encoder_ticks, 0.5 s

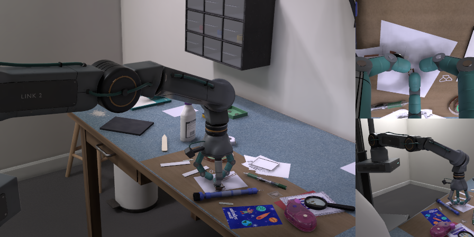R joints 32 89 23 -22 77 -80, 661 -369 3, 3 -2 -100, 89 45 2, 15, tips 0 -15 131, 14 8 133, -13 8 133. Torso joints 503. Camera -466 -712 651, 86 35 -37, 38 -92 1
2408,3065,2308,1801,2929,1135,15,0,-15,131,14,8,133,-13,8,133,503

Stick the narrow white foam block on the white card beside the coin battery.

2408,3068,2300,1800,2936,1132,16,0,-16,133,13,8,132,-13,7,132,503
